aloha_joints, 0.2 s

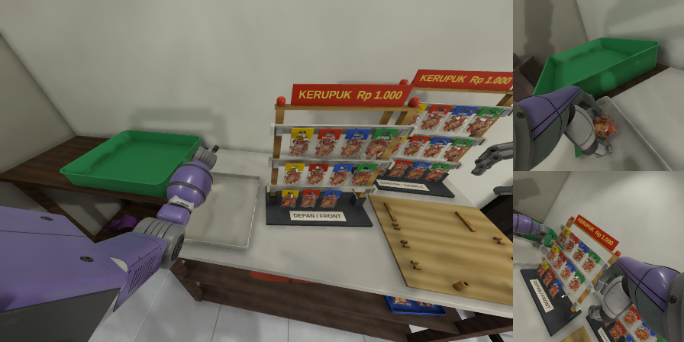R joints 94 54 -41 77 111 -67 -46, 616 -242 1043, 23 36 -91, 48 77 42, 30, tips 15 24 124, 21 69 125, 3 69 125, -12 70 121. L joints 58 24 12 66 -21 -80 89, 546 548 742, 28 7 -96, 23 -97 -1, 56, tips 15 -11 125, 24 -82 126, 6 -82 125, -10 -40 66. Torso joints 382. Base. Head 29 40. Camera 176 42 1271, 67 37 -64, 49 -87 0
[1.009, 0.411, 0.215, 1.154, -0.372, -1.391, 1.553, 0.59, 0.015, -0.011, 0.125, 0.024, -0.082, 0.126, 0.006, -0.082, 0.125, -0.010, -0.040, 0.066, 1.642, 0.938, -0.716, 1.351, 1.935, -1.164, -0.802, 0.31, 0.015, 0.024, 0.124, 0.021, 0.069, 0.125, 0.003, 0.069, 0.125, -0.012, 0.070, 0.121, 0.382, 0.000, 0.000, 0.000, 0.511, 0.700]

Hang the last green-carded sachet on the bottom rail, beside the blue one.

[1.007, 0.408, 0.215, 1.154, -0.373, -1.389, 1.556, 0.59, 0.015, -0.011, 0.125, 0.024, -0.082, 0.126, 0.006, -0.082, 0.125, -0.010, -0.040, 0.065, 1.643, 0.937, -0.717, 1.350, 1.935, -1.164, -0.802, 0.31, 0.015, 0.024, 0.124, 0.021, 0.070, 0.126, 0.003, 0.070, 0.125, -0.013, 0.070, 0.122, 0.382, 0.000, 0.000, 0.000, 0.512, 0.699]
